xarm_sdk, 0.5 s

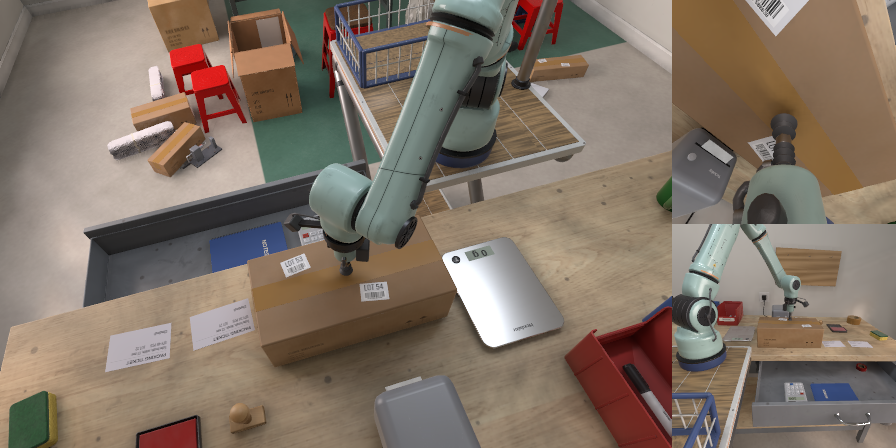R 560 -432 289, 3 -4 -100, -93 36 -4, 0. Camera 913 -503 926, -58 10 -81, 26 96 -7
arm.set_servo_cartesian([559.6, -431.7, 289.1, -177.5, -1.3, -111.3])
arm.set_gripper_position(0)

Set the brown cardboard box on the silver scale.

arm.set_servo_cartesian([558.6, -431.2, 272.4, -179.7, 0.0, -111.3])
